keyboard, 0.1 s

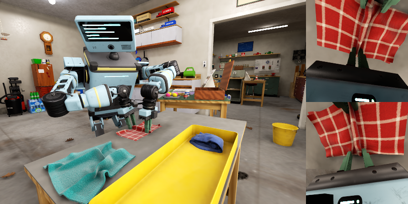R -126 284 805, 22 97 6, -50 16 -85, 31. L -34 287 739, -7 100 5, 52 0 86, 9. Base. Camera 302, 0 18 98, 100 2 0

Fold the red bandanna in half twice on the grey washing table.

R> f2 w1 k3 j1 L> x9
